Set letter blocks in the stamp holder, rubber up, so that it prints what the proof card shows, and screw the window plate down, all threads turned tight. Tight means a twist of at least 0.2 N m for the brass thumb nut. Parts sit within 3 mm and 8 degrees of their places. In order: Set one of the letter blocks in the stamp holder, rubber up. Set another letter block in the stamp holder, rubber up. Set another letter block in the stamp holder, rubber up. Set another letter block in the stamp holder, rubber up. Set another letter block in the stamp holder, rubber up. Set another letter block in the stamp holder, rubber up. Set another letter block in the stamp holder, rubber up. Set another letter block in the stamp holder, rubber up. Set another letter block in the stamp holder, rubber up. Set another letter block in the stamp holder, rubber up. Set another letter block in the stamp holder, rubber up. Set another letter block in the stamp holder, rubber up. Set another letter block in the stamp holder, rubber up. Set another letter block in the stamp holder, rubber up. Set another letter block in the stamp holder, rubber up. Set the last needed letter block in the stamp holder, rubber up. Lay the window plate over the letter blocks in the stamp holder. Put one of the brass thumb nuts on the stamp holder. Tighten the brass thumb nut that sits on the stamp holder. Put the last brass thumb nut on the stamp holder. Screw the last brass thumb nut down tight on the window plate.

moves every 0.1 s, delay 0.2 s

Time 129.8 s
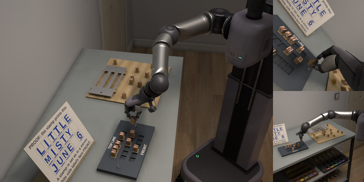C537 R500710490500600500404500529004t514528604i514550605m505538553r491536546e538655558

B526523500
B527523500
B519517500
hold
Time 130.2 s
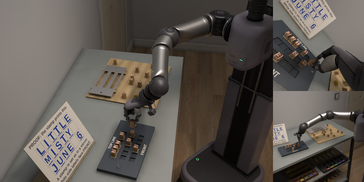C537 R499710479500600500404500529004t514528604i514550605m505538553r491536546e536655545

hold
hold
hold
hold
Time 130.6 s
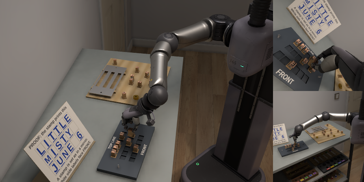C537 R498710475500600500404500529004t514528604i514550605m505538553r491536546e536654543

hold
R501499500
hold
hold
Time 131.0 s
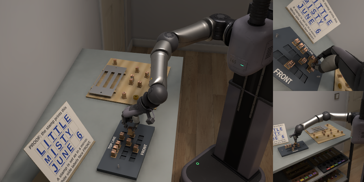C537 R498710475500600500404500529004t514528604i514550605m505538553r491536546e536655543

hold
hold
hold
R501500501
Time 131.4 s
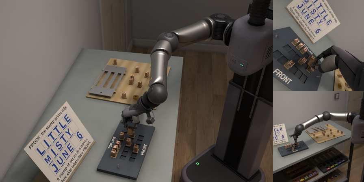C537 R498710475500600500404500529004t514528604i514550605m505538553r491536546e536655543

R501502501
R501507501
R501511501
R502514500
R502513500500499500500t500513495
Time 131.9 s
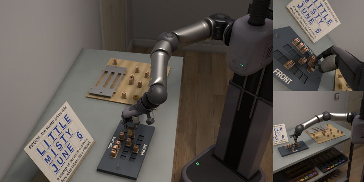C537 R498711475500600500404500529004t514528604i514550605m505538553r491536546e536655543

R502510500
R501507500
hold
hold
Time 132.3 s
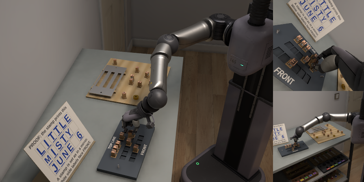C537 R498716475500600500404500528003t513528604i514550605m505538553r491536546e536657542

R501500500
hold
hold
hold
R502501500501503502500
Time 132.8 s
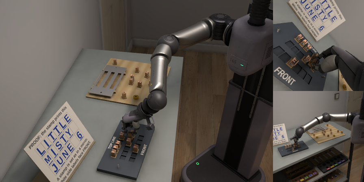C537 R498717475500600500404500528003t513528604i514550605m505538553r491536546e536658542

R503503500501505503500t502513496
R503505500501504503500
R502506500
R501506501
R501506501
